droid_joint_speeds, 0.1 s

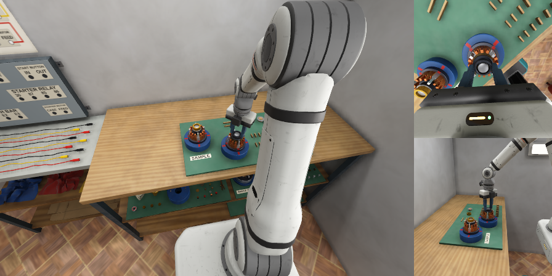R joints 11 18 118 0 45 32, 496 -86 132, 0 0 -100, -69 -72 0, 39. Torso joints 451. Base. Camera 1 137 680, 66 -11 -74, -17 -99 0

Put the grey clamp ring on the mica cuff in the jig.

[0.00, 0.05, 0.00, 0.00, -0.04, 0.00, 1.00, 0.000, 0.000, 0.000, 0.00]
